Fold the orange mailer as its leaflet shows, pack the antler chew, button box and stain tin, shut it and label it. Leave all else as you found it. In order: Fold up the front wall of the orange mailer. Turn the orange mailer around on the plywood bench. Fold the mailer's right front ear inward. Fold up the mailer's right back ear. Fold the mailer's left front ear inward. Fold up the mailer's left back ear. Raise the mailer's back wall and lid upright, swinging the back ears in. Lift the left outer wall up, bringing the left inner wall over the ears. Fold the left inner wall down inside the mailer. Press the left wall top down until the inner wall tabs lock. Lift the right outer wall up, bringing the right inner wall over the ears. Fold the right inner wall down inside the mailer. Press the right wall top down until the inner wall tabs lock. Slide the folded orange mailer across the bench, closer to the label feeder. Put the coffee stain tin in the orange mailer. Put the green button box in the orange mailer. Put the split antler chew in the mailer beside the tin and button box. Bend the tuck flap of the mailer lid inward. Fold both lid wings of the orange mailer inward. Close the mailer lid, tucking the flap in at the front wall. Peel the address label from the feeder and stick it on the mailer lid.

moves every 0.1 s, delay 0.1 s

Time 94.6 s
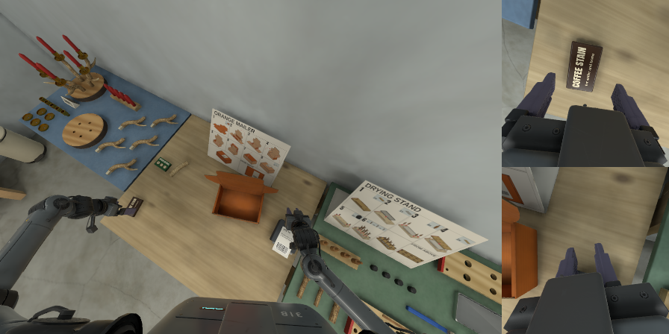C569 R550707272504584554600500493030e598642173 L345717279504599513594500467090e361608211

L498518501500500500488
L497536502500501500500
L500537502
L500528500
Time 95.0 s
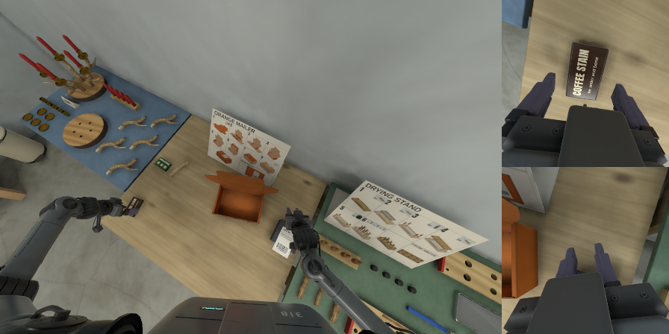C569 R550707272504584554600499493030e598642173 L345729280505599513594500466090e366616216

L499515500
hold
hold
L499500500500500500473
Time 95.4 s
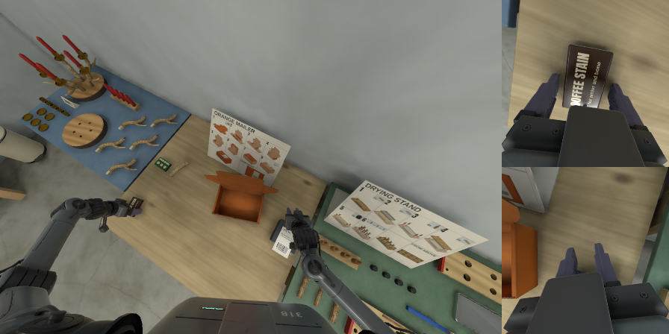C569 R550707272504584554600500493030e598642173 L345733280505599513594500466078e368619218

hold
hold
hold
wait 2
L500477500
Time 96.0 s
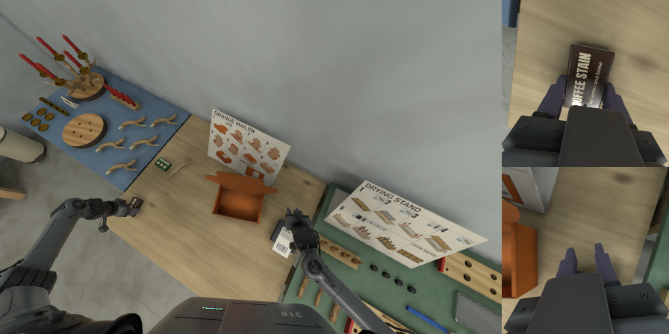C569 R550707272504584554600500493030e598642173 L344733280505599513594500466057e368619218

L503456500
L512454500500499500500
L528465502
L544480503500499499500
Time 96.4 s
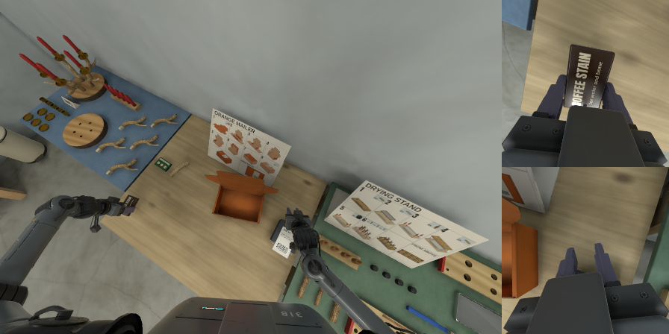C569 R550707272504584554600500493030e598642173 L348717280504599513594501467057e361607209

L551492504500498499500
L553497504
L552498503500499500500
L551497504500499500500
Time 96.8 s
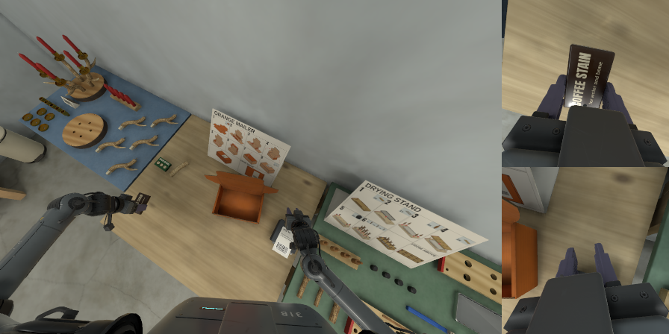C569 R550707272504584554600500493030e598642173 L371713281504599513595500469057e362609207

L551497504500498500500
L551497504
L552498503500499499500
L552498504500498499500
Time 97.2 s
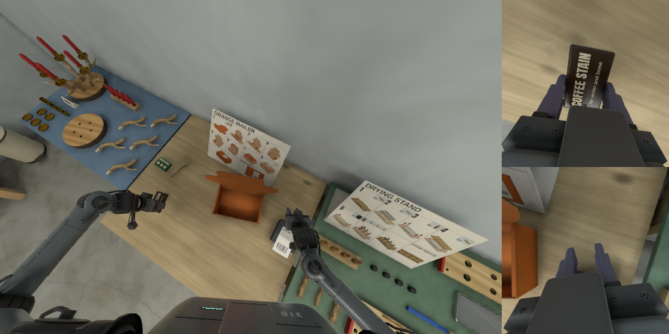C569 R550707272504584554600500493030e598642173 L394712283503599514596501471057e367618208

L551498504
L551498504499499500500
L551497504499499500500
L551497504500499500500
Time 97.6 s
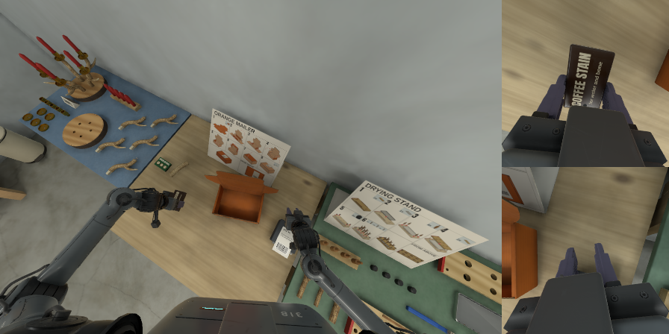C569 R550707272504584554600500493030e598642173 L416711284503599513596500474057e376629214

L551497504500499500500e523520520
L552498504500498500500e518512530
L551498504e516507537
L551497504500499499500e518505539
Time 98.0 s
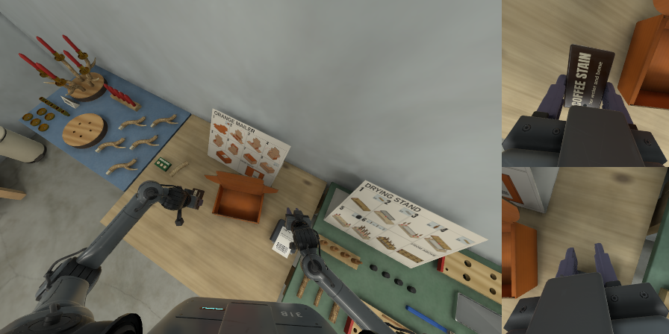C569 R550707272504584554600499493030e598642173 L440710286503599514597501476057e385636226

L551497503500498499500e523504541
L552498503e528502543
L551500503499499500500e530500542
L540511503500499500500e526501529
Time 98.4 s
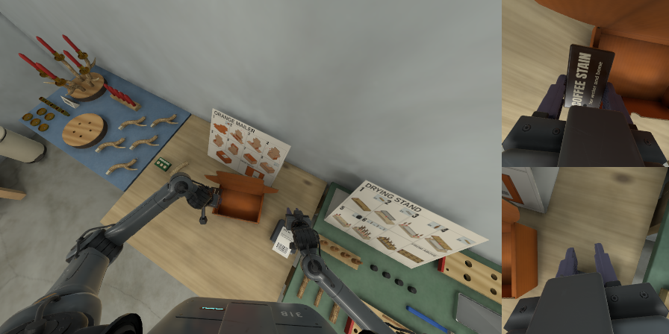C569 R550707272504584554600499493030e598641173 L463708287503599514597500478057e397637245

L527521502500499500500e519505511
L514517500e510505501
Le502501499
hold
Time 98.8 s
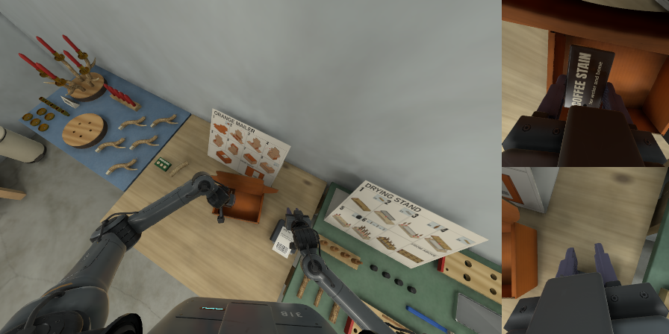C569 R550707272504584554600500493030e598642173 L473715288503599513598500479057e403638248

hold
L500516499
L500532500
L500535500
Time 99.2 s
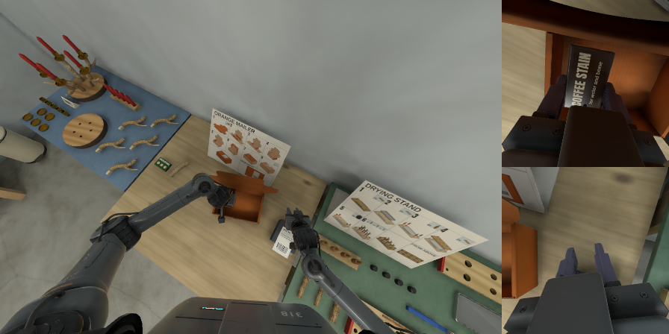C569 R550707272504584554600500493030e598642173 L473720288503599513598500479057e403639246

L499529500
L499521500
L500513500500500500510
L500506500500499500508
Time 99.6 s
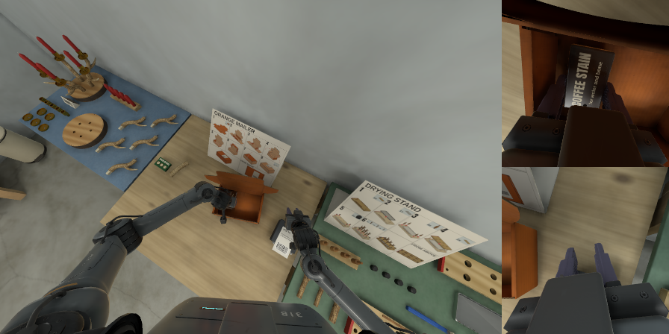C569 R550707272504584554600500493030e598642173 L473731288503599513598500479057e404640246

hold
hold
hold
hold
